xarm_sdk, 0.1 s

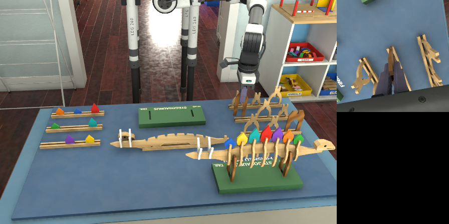R 653 262 121, 0 0 -100, -99 14 0, 6. Base. Camera 1569 -99 739, -81 7 -59, 8 100 1
arm.set_servo_cartesian([652.9, 261.8, 120.6, -179.8, 0.1, -98.2])
arm.set_gripper_position(43)
base.move(0.0, 0.0, 0.0)

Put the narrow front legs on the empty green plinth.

arm.set_servo_cartesian([649.1, 239.9, 124.5, -179.8, 0.1, -107.2])
arm.set_gripper_position(1)
